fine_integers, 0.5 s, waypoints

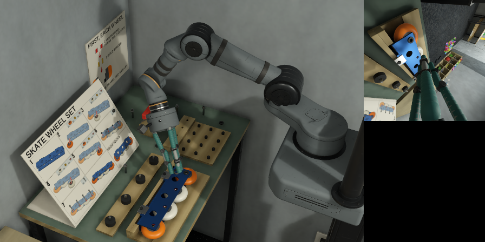R 466 117 108, -51 41 -76, -83 -46 31, 22. Base. Camera -27 1135 1304, 32 -68 -66, -90 -43 1
46645,11665,10839,-24039,15898,10679,2217,0,0,0

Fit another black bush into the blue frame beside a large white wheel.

47968,14747,7328,-21912,15791,14195,1851,1,2,0
